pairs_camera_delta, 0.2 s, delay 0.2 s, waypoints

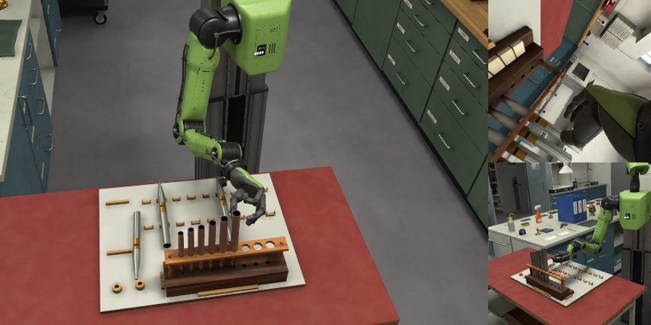R -4 139 1390, -28 66 -70, 96 24 -16, 23, tips 15 28 124, 24 66 126, 6 65 125, -9 40 66. Base. Camera 2167, 6 -73 -68

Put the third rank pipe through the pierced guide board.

position x=+0 y=-2 z=+0 rotation rx=-0.1 ry=+0.2 rz=+0.1 grip=-1 thumb thumb_x=-1 thumb_y=+0 thumb_z=+0 index index_x=+0 index_y=-1 index_z=+0 middle middle_x=+0 middle_y=+0 middle_z=+0 ring ring_x=+0 ring_y=+0 ring_z=+0 | base forward=+0 left=+0 turn_left=-0.1
